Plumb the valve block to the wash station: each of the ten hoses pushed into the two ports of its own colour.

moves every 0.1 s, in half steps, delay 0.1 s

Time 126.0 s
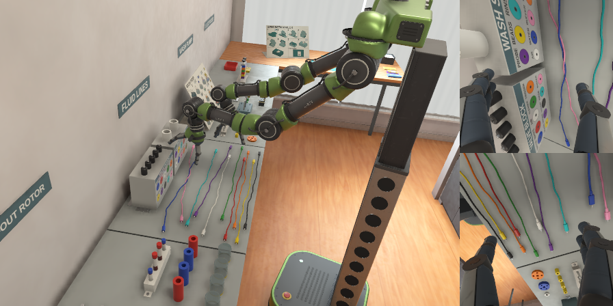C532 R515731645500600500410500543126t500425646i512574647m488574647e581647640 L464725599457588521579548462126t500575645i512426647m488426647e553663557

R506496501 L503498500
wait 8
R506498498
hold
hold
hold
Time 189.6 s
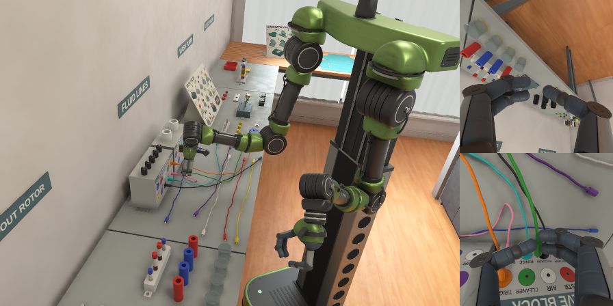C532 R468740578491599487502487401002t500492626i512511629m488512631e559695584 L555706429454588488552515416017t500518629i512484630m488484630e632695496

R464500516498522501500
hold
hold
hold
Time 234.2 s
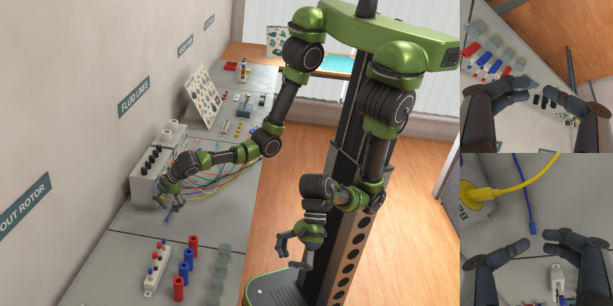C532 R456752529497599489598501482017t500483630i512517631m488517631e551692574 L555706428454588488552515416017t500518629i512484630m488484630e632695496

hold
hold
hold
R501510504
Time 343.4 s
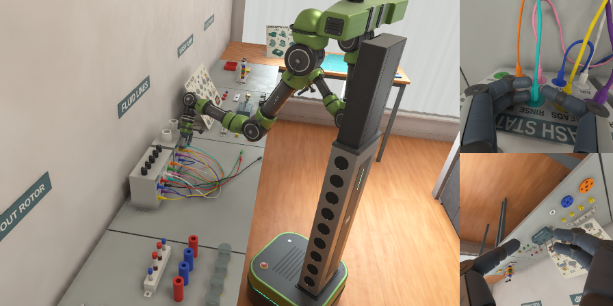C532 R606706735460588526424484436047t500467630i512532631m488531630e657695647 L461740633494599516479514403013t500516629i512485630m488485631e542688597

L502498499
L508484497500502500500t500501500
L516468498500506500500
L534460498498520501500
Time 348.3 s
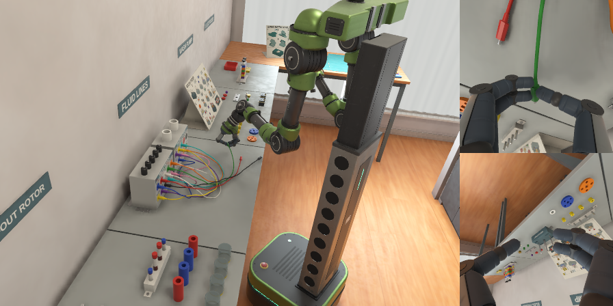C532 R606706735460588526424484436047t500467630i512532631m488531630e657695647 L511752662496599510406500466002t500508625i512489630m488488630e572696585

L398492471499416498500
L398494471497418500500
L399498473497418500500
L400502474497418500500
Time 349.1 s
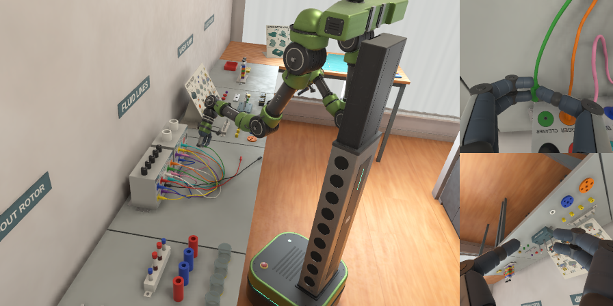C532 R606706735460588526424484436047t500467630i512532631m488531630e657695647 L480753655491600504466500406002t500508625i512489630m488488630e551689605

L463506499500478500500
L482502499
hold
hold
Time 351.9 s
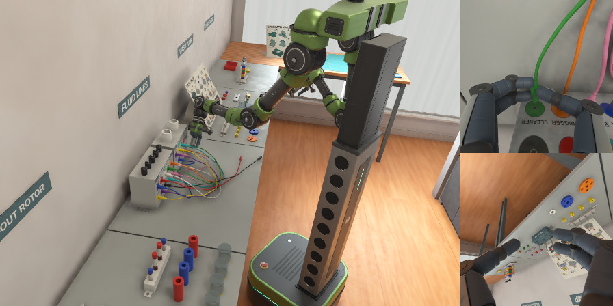C532 R606706735460588526424484436047t500467630i512532631m488531630e657695647 L471755655491600502479500402002t500508625i512489630m488488630e540682612

L474498503499498498500
L473498504
L470496504499498496500
L463496504499498496500
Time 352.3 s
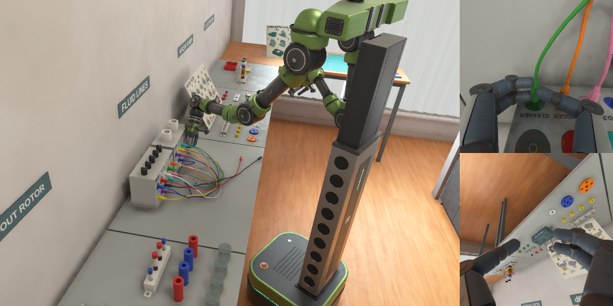C532 R606706735460588526424484436047t500467630i512532631m488531630e657695647 L466755655492600501479500402002t500508625i512489630m488488630e536679614

L458494505500496497500
L460494504502496499500
L470496504502498499500
L478496502503500500500
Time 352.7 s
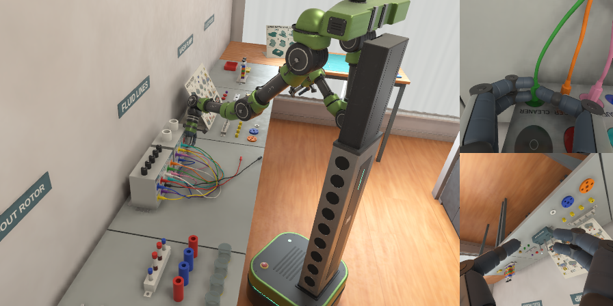C532 R607706735460588526424484437047t500467630i512532631m488531630e657695647 L465755656493600501480499402002t500508625i512489630m488488630e532675617

L490496500
L499496498502500503500
L505496496
L505496496501500502500
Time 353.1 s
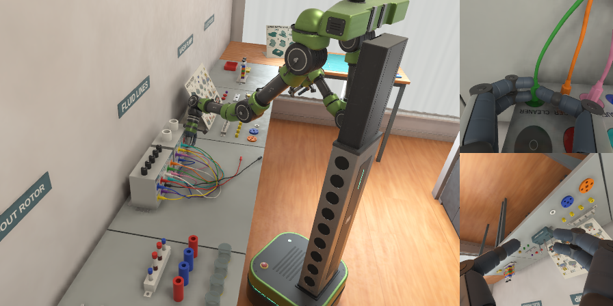C532 R606706735460588526424484436047t500467630i512532631m488531630e657695647 L465755656492600501479500402002t500508625i512489630m488488630e534677616

L505496496
hold
hold
hold
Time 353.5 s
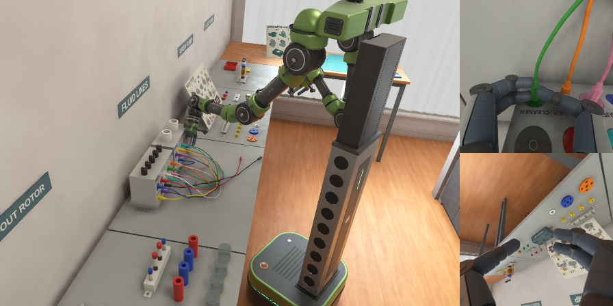C532 R606706735460588526424484436047t500467630i512532631m488531630e657695647 L465755656492600502479500402002t500508625i512489630m488488630e535678615

hold
Lt500484489i500516490m500517490
Lt500494496i500508494m500509494
Lt500505503i500498499m500499499
Lt500510504i500495500m500496500
Lt500511505i500494500m500495500
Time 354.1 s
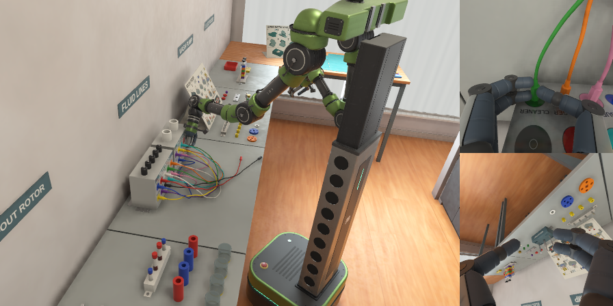C532 R606706735460588526424484436047t500467630i512532631m488531630e657695647 L465754656492600502479500402006t500510626i512488630m488487631e535678615

hold
Lt500503501i500498500m500498500
Lt500499500
L503490500m500501500
L507476499500502500500
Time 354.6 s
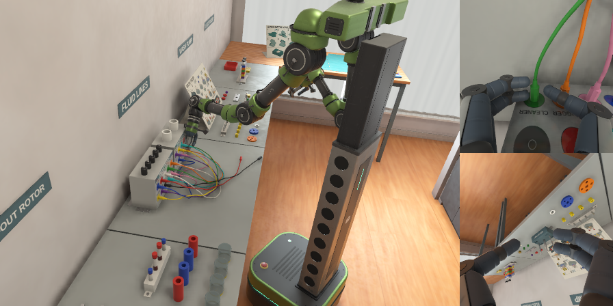C532 R606706735460588526424484436047t500467630i512532631m488531630e657695647 L465755655492600502479500402019t500519630i512483630m488483631e535678615

L520464497500510500500
L538462493501522502500
L562468491501538502500
L587478490501554502500
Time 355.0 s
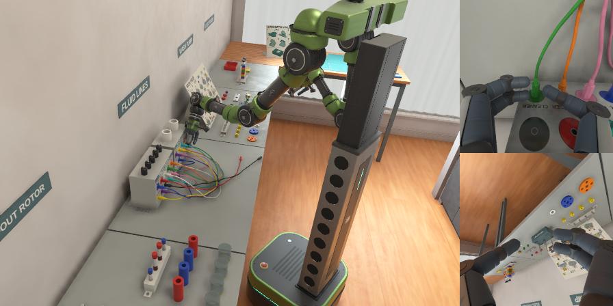C532 R606706735460588526424484436047t500467630i512532631m488531630e657695647 L467750655492600502475500403017t500517630i512483630m488484631e539681612

L604486489500566503500
L617494489500574503500
L625498490500578503500
L628502490500580503500
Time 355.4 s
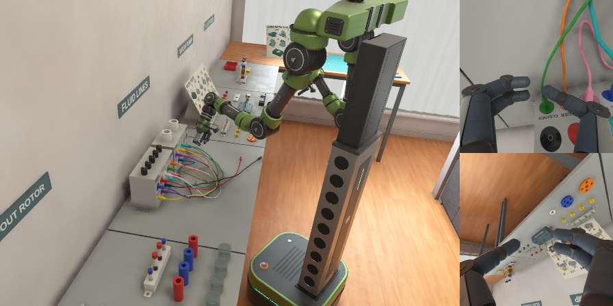C532 R606706735460588526424484436047t500467630i512532631m488531630e657695647 L482748654492600505446500416017t500517630i512483630m488484631e554691602

L629506489500582503500
L629508489501582502500
L631510488501582502500
L631514488503582500500
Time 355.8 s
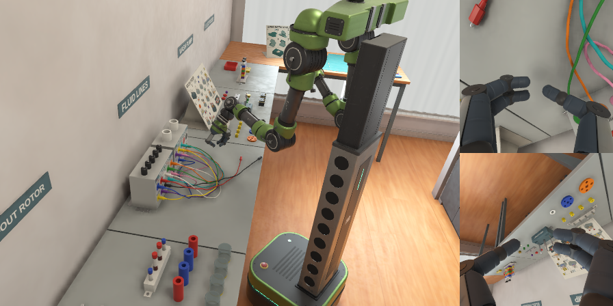C532 R606706735460588526424484436047t500467630i512532631m488531630e657695647 L499748653493599508418499442017t500517630i512483630m488484631e570696587

L625516487503578500500
L615520490503572500500
L598520491503562500500
L576518493503548500500
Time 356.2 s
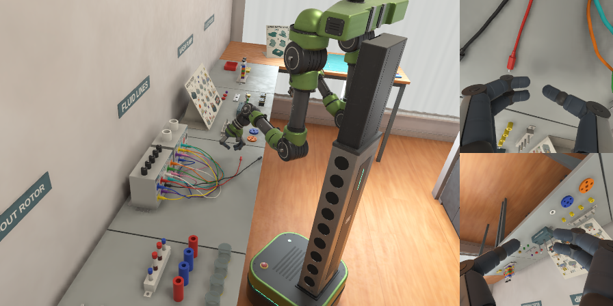C532 R606706735460588526424484436047t500467630i512532631m488531630e657695647 L521751651497599511401498487017t500517630i512483630m488484631e580696571

L552512495502534499500
L530506496
hold
hold
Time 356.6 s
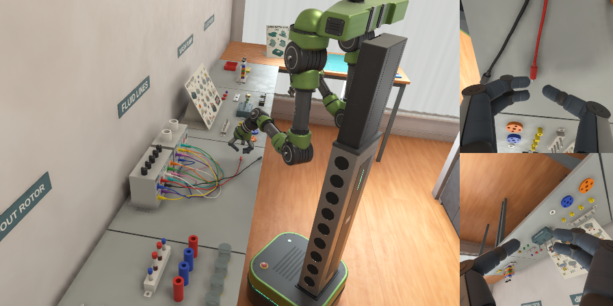C532 R606706735460588526424484436047t500467630i512532631m488531630e657695647 L531753651499599512400498509017t500517630i512483630m488484631e582695563

L502500499
hold
hold
L499510496
L499524493
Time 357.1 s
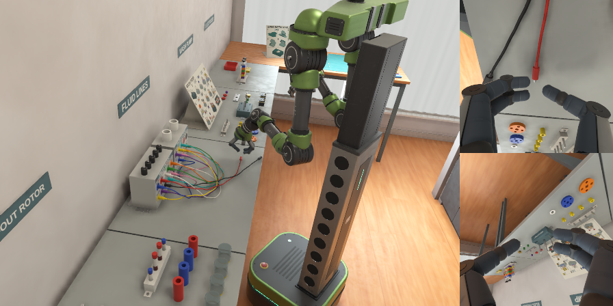C532 R606706735460588526424484436047t500467630i512532631m488531630e657695647 L532754651500599512401499511017t500517630i512483630m488484631e582695562

L500542490501502502500
L501554489
L500554490
L501548492t500495500i500504500m500504500
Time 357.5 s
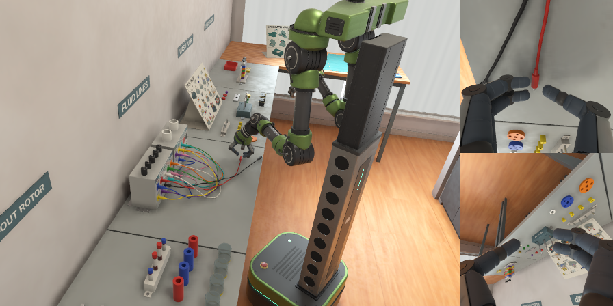C532 R606706735460588526424484436047t500467630i512532631m488531630e657695647 L532760650500599512401498511017t500517630i512483630m488484631e583695562

Li500505500m500505500
L502516499t500495500m500505500
Lt500495500i500505500m500505500
Lt500500499i500505500m500499500
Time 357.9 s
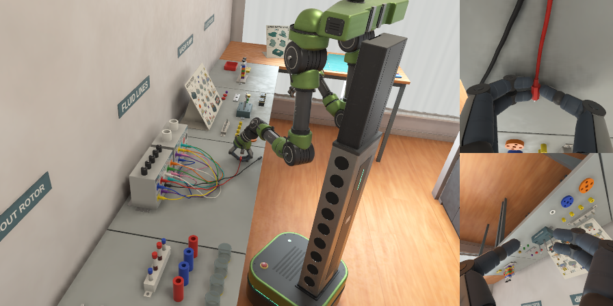C532 R606706735460588526424484436047t500467630i512532631m488531630e657695647 L532765649499599513401498511008t500513630i512487630m488487631e583695562

Lt500496497i500503498m500503498
Lt500487490i500509494m500511493
Lt500479483i500515490m500517490
L499498498t500478482i500517489m500519489
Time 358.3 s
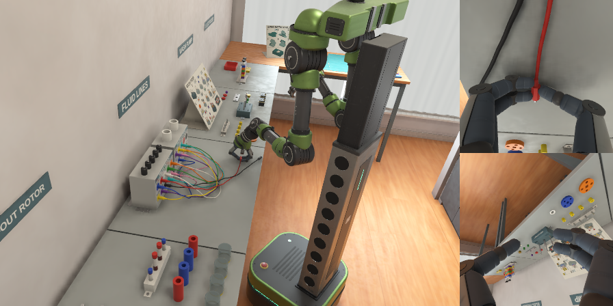C532 R606706735460588526424484436047t500467630i512532631m488531630e657695647 L532765649499599513401498511005t500511627i512489630m488488630e583695562

L496482498500496500500
L488460497499490498500t500482487
L466428496500474497500m500519488
L439404495499456496500
